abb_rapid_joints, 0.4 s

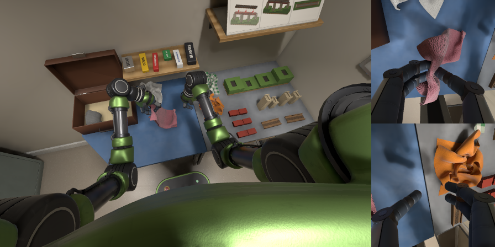R joints -6 11 95 20 -102 104, 528 -182 90, -1 -35 -94, -4 -94 35, 40, tips 0 -29 146, 12 28 147, -12 28 147. L joints -8 12 101 49 -103 110, 515 58 157, -1 -13 -99, -8 -99 13, 3, tips 0 10 142, 12 -10 144, -12 -11 144. Torso joints 686. Base. Camera 92 -14 869, 40 -10 -91, -24 -97 0
T_ROB_R: MoveAbsJ [-6.4,11.1,94.8,19.8,-102.0,103.5], vmax, fine, tool0;
T_ROB_R: g_MoveTo 39.9;
T_ROB_R: Set_thumb [0.0,-28.9,145.8];
T_ROB_R: Set_index [11.5,28.2,146.6];
T_ROB_R: Set_middle [-11.5,27.9,146.6];
T_ROB_L: MoveAbsJ [-8.1,12.0,101.3,49.1,-102.7,109.5], vmax, fine, tool0;
T_ROB_L: g_MoveTo 2.9;
T_ROB_L: Set_thumb [0.0,9.6,142.1];
T_ROB_L: Set_index [11.5,-10.3,144.2];
T_ROB_L: Set_middle [-11.5,-10.5,144.5];
Set_torso [686.1];
Set_base [0.0,0.0,0.0];

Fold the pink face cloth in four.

T_ROB_R: g_MoveTo 39.6;
T_ROB_R: Set_thumb [0.0,-28.7,145.8];
T_ROB_R: Set_index [11.5,28.6,146.6];
T_ROB_R: Set_middle [-11.5,28.3,146.6];
T_ROB_L: MoveAbsJ [-6.6,12.8,107.4,51.0,-105.0,114.4], vmax, fine, tool0;
T_ROB_L: g_MoveTo 0.0;
T_ROB_L: Set_thumb [0.0,-10.2,131.1];
T_ROB_L: Set_index [11.5,5.0,137.3];
T_ROB_L: Set_middle [-11.5,6.0,136.6];
